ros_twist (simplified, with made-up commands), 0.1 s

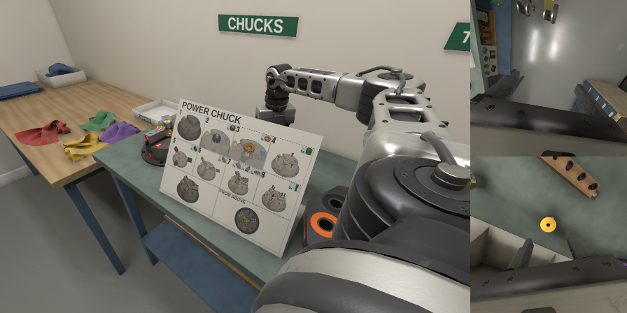R 366 -629 985, 0 0 -100, -70 -72 0, 64. L 356 188 1307, 0 0 -100, 0 100 0, 110. Base. Head -53 36. Camera 92 -70 1359, 49 -65 -58, -79 -61 0

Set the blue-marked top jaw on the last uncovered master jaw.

right_twist: {linear: {x: 0.000, y: 0.000, z: 0.000}, angular: {x: 0.00, y: 0.00, z: 0.00}}
right_gripper: {position: 0.064}
left_twist: {linear: {x: 0.000, y: 0.000, z: 0.000}, angular: {x: 0.00, y: 0.00, z: 0.00}}
left_gripper: {position: 0.110}
cmd_vel: {linear: {x: -0.190, y: 0.000}, angular: {z: -0.01}}
head: {pan: 0.00, tilt: 0.00}
